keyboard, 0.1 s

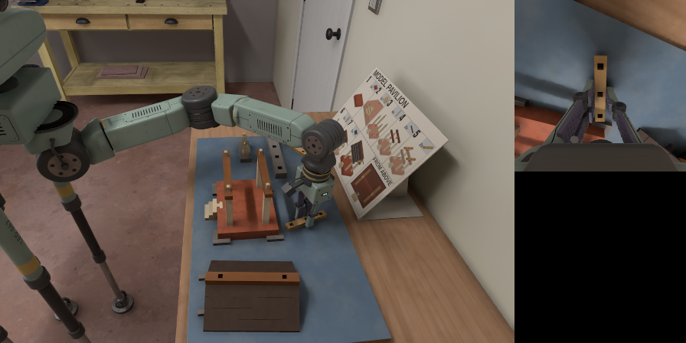R 150 626 561, -1 100 0, 44 1 -90, 18. Base. Camera 670, 2 65 76, 100 -3 0

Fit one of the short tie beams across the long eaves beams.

> a4 r18 s5 e1 x17
